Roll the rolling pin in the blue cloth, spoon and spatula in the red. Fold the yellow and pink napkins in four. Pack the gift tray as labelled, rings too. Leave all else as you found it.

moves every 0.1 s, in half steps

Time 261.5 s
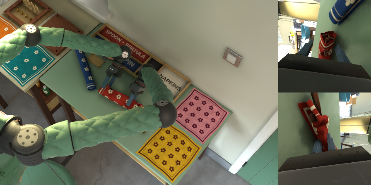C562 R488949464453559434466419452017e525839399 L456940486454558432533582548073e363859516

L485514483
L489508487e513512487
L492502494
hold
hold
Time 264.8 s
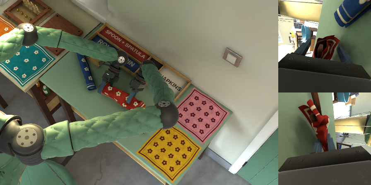C562 R488940464453559434466419452017e526834396 L451942480454557432532582547086e359860518

L498496498500500498496
hold
hold
L498496500500500500496
hold
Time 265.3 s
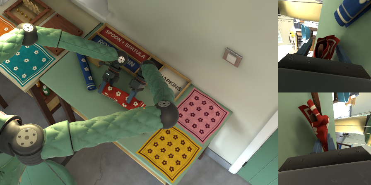C562 R488940464453559434466419452017e526834396 L452942480454558432533582547078e359860518

L496496498502500500496
L496496498
L498496500500500500496
hold
L496498498500500500496
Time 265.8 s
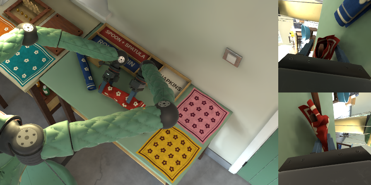C562 R488940464453559434466419452017e526834396 L452941480454558432533582548070e359860518

L496496498
L496494498500500500496
hold
L498494500500500500496
L498492500
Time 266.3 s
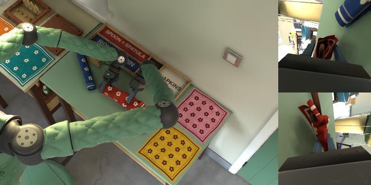C562 R488940464453559434466419452017e526834396 L452941480454558432532582548058e359860519

L496492498500500500496e517504489
L496492498e517500489
L496490498500500498496
L496488498
L496490498500500500496
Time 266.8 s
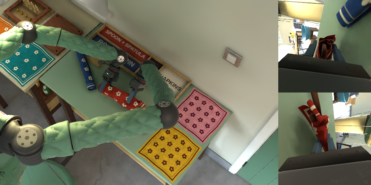C562 R488940464453559434466419452017e526834396 L451939480454558432533582548050e358857520

L498492498
L498494498500500500496
hold
L496496500500500500496
hold
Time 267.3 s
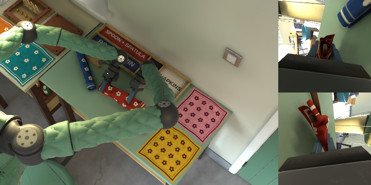C562 R488940464453559434466419452017e526834396 L451939480454558432532582548039e358857520

L498496498500500500496
L498496498
L496496498500500500496
hold
L498496500500500498496
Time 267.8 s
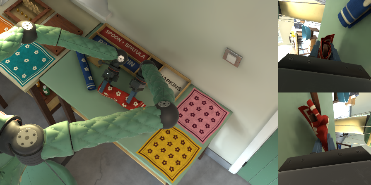C562 R488940464453559434466419452017e526834396 L451938479454557432532582548031e358857520

hold
L496496498500500500496
L496498498
L498498500500500500496
hold
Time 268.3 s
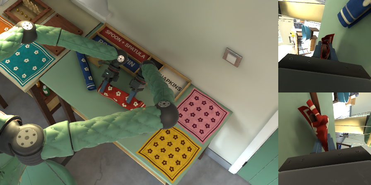C562 R488940464453559434466419452017e526834396 L451939480454558432533582548020e358857520

L496496498500500500496
L496496498
L496496500500500500496
hold
L498496498500500500496
hold
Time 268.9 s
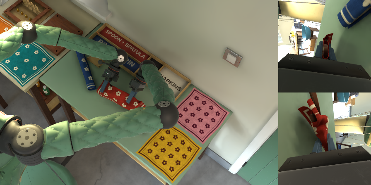C562 R488940464453558434466419452017e526834396 L451938480454558432532582548014e358857520

hold
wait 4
R498490500 L498488500
R498482502 L498482500
R500480504 L500478502
R502482504500502500500 L502480504
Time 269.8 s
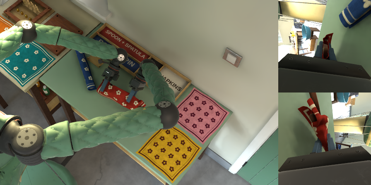C562 R489937464453559434466419452017e527833395 L452936480454558432532582548014e358856520

R507488510500506500500 L509486513500506500500
R513494517500510498500e493506524 L519492525500510500500e552504463
R519498525500512498500e490510530 L530496538500514498500e567506450
R522498533500514498500e490516532 L537498548500516498500e580514434
R520498533500516500500e488518531 L539498550500516500500e588520421
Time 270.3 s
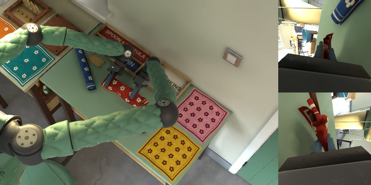C562 R493936470447559438462419455017e526833397 L459935489448558437536582545014e368855513

R520498533500516500500 L537496550500516500500e593522409
R515498527500514498500 L528496538500516498500e587518411
R507498516500510498500 L515498523500514498500e579506416
R500500508 L504498508e556506437
R494504500 L496500496e532516458
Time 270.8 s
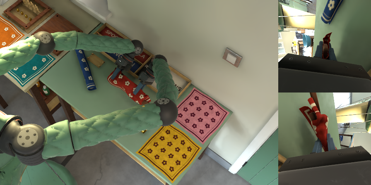C562 R498937476441558444458419459017e525835400 L466935499442557443541582540014e383854500

R490508495 L489510489
R488510491 L487514487500500500500
R487514489500498500500 L487520483500498500500
R487516487 L485522481
R485516487500498500500 L483524481500498498500
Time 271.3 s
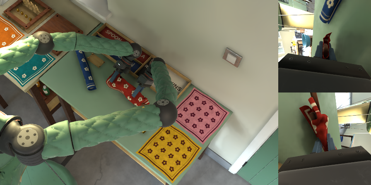C562 R496942473442558443458419459017e525837399 L464940496442558442540582541013e381856502

R485518487 L481526479
R485518487500498498506 L481524479500498500497
R485514487e493516516 L483522481500498500497
R487512487502498500500e493514518 L485520483500498498497
R489510489 L487516485498498500497
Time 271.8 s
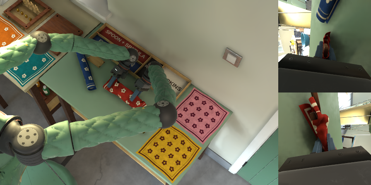C562 R493947470444559442459419458017e525839398 L460947491444558441540581542013e377859505

R490508491500498500500 L491510489498500500497
R492504496 L492506492500500498497
hold
L496498496
hold
hold
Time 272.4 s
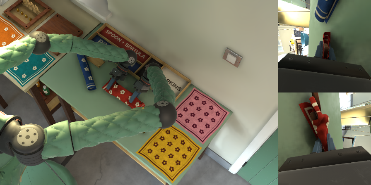C562 R492949469444559441459419458016e525839399 L459949490445558440539581542013e375860505

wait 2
L498496498500502500496
L496496498500502500508
L496494496500500500510
hold
L498492502
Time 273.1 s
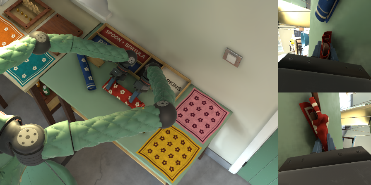C562 R492949469444559441459419458016e525839399 L459949490445558440539582543023e375860505

L502488506500502500497
L507484510
L513482513
L511482515e538512456
L507486512e538512456
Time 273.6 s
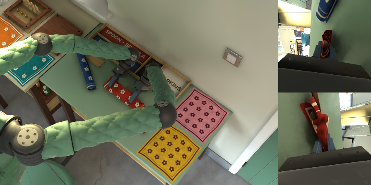C562 R492949469444559442459419458016e525839399 L462946493444558441539582542020e379859503

L504490508
L500494502500500500503
R498496498
hold
L494496498500500498496
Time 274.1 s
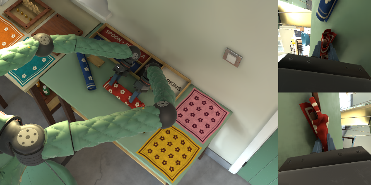C562 R492949469444559441459419458016e525839399 L463945494444557440539582542023e380858501

hold
L494498500500500500496
L496498498
L496496498500500500496
hold
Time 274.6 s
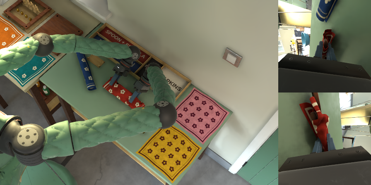C562 R492949469444559441459419458016e525839399 L463945494444558440540582542014e380858502

hold
hold
L496498498500500500497
L496498498500500500497
L494496498500500500497
L494496498500500500497
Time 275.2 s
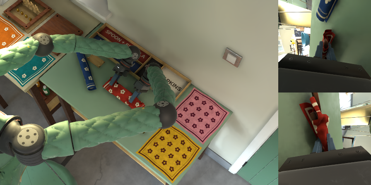C562 R492949469444559441459419458016e525839399 L463945494444558440539582542013e380858502

L496496498500500500497
L496496498500500498497
L496496498500500498497
hold
L494496498500500500506
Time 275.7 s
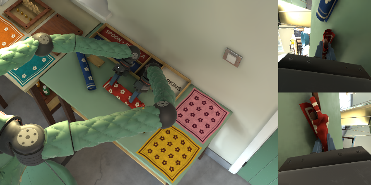C562 R492948469444559441459419458016e525839399 L463945494444558440539581543013e380858502

hold
hold
L496498498
R498498498500498500500
R496498498500496500500 L494498496498498500500
R496496498500494500500 L490500491498496500500
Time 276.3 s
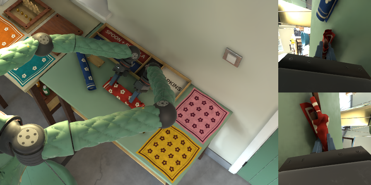C562 R491949469445558441460419458016e525840399 L463945494445558440539582543013e379859502

R496496498502494500500 L487504487500496498500
R494496498502492500500 L485504487500494498500
R494496496500492500500 L485504485500494500500
R494496496500492500500 L485506483498494500500
R494498496502492500500 L485506483498494500500
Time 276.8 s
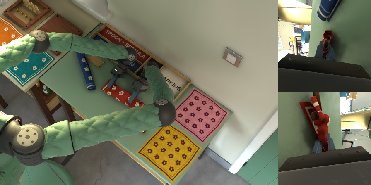C562 R491949468449558437463419455017e524839400 L460947491448558437536582545012e374859507

R494496496502492500500 L485504485500494500500
R494496496500494500500 L485500485500494498500e498510498
R494496494500494500500 L485500483500494498500e498508498
R492496494500494502500 L483500483500494500500e498514498
R492496492500492502500 L483500481500494500500e496516498
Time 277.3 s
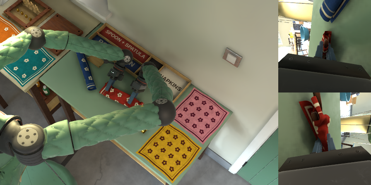C562 R490949467453558434466419453017e524839401 L457948487453558434533582547012e369858512

R492496492502492500500 L483500481500492500500e494514500
R492496492502494500500 L483500483500492500500
R490496491500494502500 L485500483500494498506
R492496492500494502500 L487500483500494498500
R494498494500494500500 L489500485500494500500
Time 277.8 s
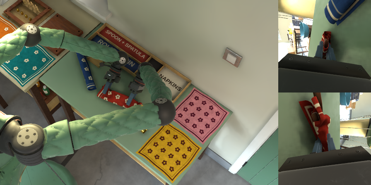C562 R488949465457558431469419450017e524839402 L453949482458558430530581550012e363858516

R494498494500494500500 L489500487498494500500
R494496496500494500500 L490500491
L494500496500498500500
L496500498
R498498498502498502500
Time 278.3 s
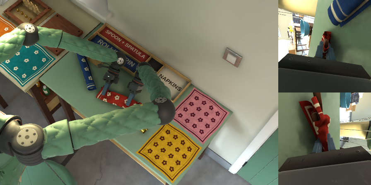C562 R487949464460559430470419449017e524839402 L452949481460557428528582550012e360859518

L496500498500500498500
hold
hold
R498494498508500496500e500496504 L498498500508502494500
R498492500517502491500 L498494502517502489500e510476503
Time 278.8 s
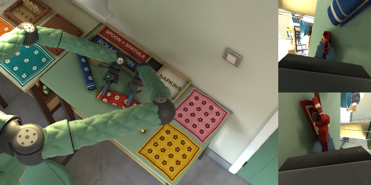C562 R487949464460561431470421447016e524838401 L452949481461559430529580552011e360858519

R500488500521504487506 L500488502523504485500
R502486502523504485500 L504486506525504485500
R502486504525504483500 L506484508527504483500
R502484506527504483500 L505482510527504481500
R504484506527504483500 L507482512529506482500e510456503
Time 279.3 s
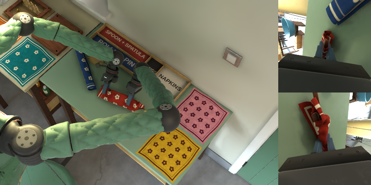C562 R488946465468579448458439432015e528831390 L454946483469579447541561568012e358844523

R504488504527504483500 L507484510529506482500e514450499
R504490506527504481500 L507486510527504481500e512456499
R504490506527504481500 L507490510527504481500e512462497
R502494504527504481500 L505494510527506479500
R502496506527504479500e503494476 L507494510529506480500
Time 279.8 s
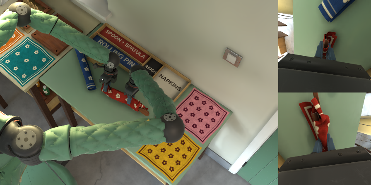C562 R490944467481594472447467422015e531827377 L456944486482594472552533579012e358828525

R502496506529504480500 L507496510529504480500
R504496506529504480500 L507498512529506478500
R504498504529506478500 L507500512529506478500
R504498506529506478500e501500482 L507498512529506478500e513478491
R502498504527504479500 L508498508527506479500e508498494
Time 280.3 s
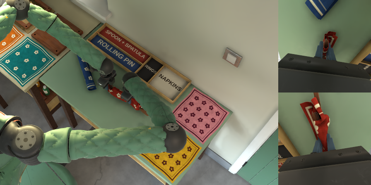C562 R491945469500600500440500420015e532826367 L459944490501600500559500581012e360815523

R502498506525504481500 L506498506527506479500e508500494
R500498504523504483500 L502500504525504481500e506508496
R498498502521502485500 L500500502519504485500e500524502
R494502498513500491500 L498504498512502493500e500530502
R492504494 L494506494
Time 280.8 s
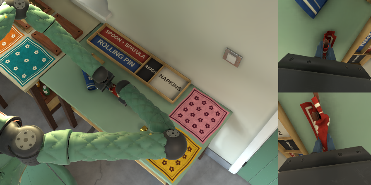C562 R492945469515597519440524424015e532827361 L460945491515597519559476577012e360815524

R491508489500498500500 L489512485500498500500
R487510485e498522500 L485516481500498500500
R485512483500496500500e498526496 L483518481500498500500
R485512483e498522500 L483514481
R487508487e498518504 L485512485500498500500
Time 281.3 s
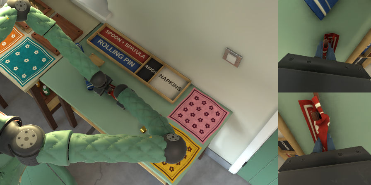C562 R489949466514597520441524423015e532831358 L457950487515597520558475578012e360818523

R490504491498498500500 L491506489
L494502494
L496500498
hold
hold
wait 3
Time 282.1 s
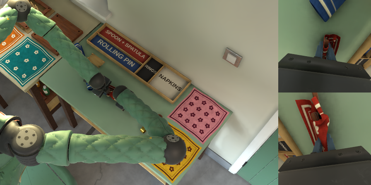C562 R488950465514597519442524422015e532832358 L456951486515597520557475579012e360819523

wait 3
L498498498502500500509
hold
L498496498500502500510
hold
L496496500500500500500
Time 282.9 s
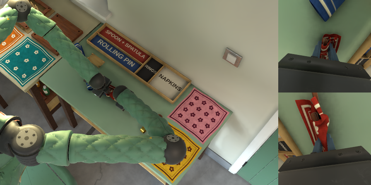C562 R488950465514597519442524422015e532832358 L456951485515597520557475578022e360819523

L496490498
L494482496
L492472494
R498498498500500502500 L492464492
R496498500494500506500 L492460492
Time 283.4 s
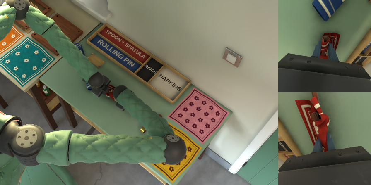C562 R488950465514597519442523422015e532832358 L455946484515597520557475578022e359816524

R498498500485500511500 L490460491
R498496500481500513500 L492466494e500482498
R498496498479500515500 L496472496500500500504
R496496496477500517500 L496480498496502500500
R496496498477500519500e497494548 L496484502492502500506
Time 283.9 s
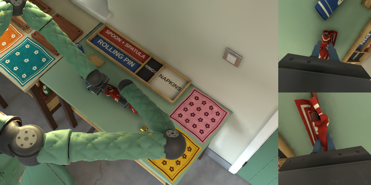C562 R488950465501600502440502420016e532831364 L454938483515597519558476578026e357810525

R496496500475500519500 L496486504490502499500
R496496498473500519500 L498488504488504499500
R496496496473500521500 L496490506486504499500
R498496496473500521500 L496488506486504499505
R496496498473500521500 L498490506486504499500
